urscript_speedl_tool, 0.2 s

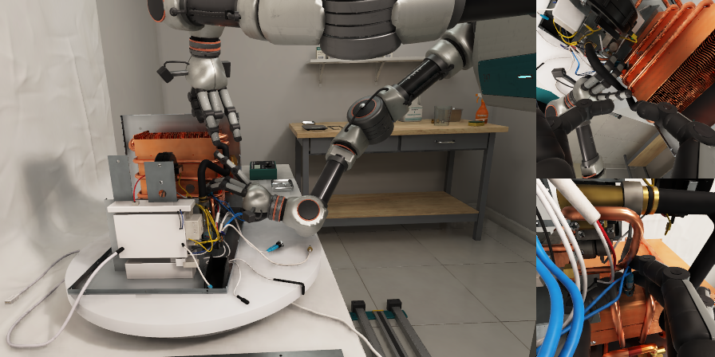R -143 246 799, -96 -19 19, 17 -98 -11, 3, tips 0 -8 144, 23 6 146, 0 13 147, -23 90 139. L -138 82 765, -11 95 27, -54 -29 79, 23, tips 0 21 129, 23 -103 129, 0 -20 131, -23 -102 129. Base. Camera 475, -1 26 97, 100 3 0

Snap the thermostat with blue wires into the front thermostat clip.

speedl(in_tool([-0.006, -0.001, 0.005, 0.00, 0.00, 0.00]), a=5) # right
rq_move(254) # right
set_thumb([0.000, -0.012, 0.006]) # right
set_index([0.000, 0.000, 0.000]) # right
set_middle([0.000, 0.026, 0.010]) # right
set_ring([0.000, 0.000, 0.000]) # right
speedl(in_tool([0.000, 0.000, 0.000, 0.00, 0.00, 0.00]), a=5) # left
rq_move(207) # left
set_thumb([0.000, 0.000, 0.000]) # left
set_index([0.000, 0.000, 0.000]) # left
set_middle([0.000, 0.000, 0.000]) # left
set_ring([0.000, 0.000, 0.000]) # left
set_base([0.000, 0.000, 0.00])
